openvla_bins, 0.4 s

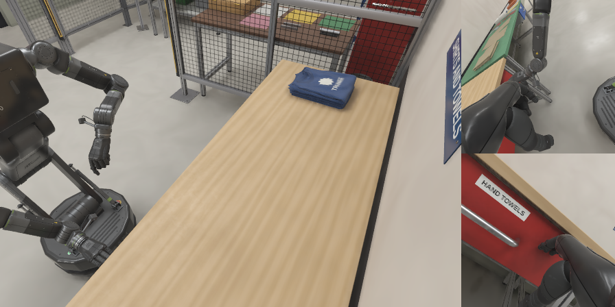R -462 430 1104, 58 75 33, 67 -20 -72, 96, tips 15 -12 123, 21 103 125, 4 107 125, -13 107 121, -28 103 103. L -558 54 1213, 0 70 72, 22 -70 68, 46, tips 15 -5 124, 15 -88 125, 6 -44 74, -10 -40 66, -21 -39 60. Base. Camera 1761, 0 -69 -72

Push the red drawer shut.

115 123 133 128 127 129 254 128 128 128 128 128 128 128 128 128 128 128 128 128 128 128 128 128 128 128 128 128 148 128 135 128 128 121 129 128 128 128 128 128 128 128 128 128 128 128 128
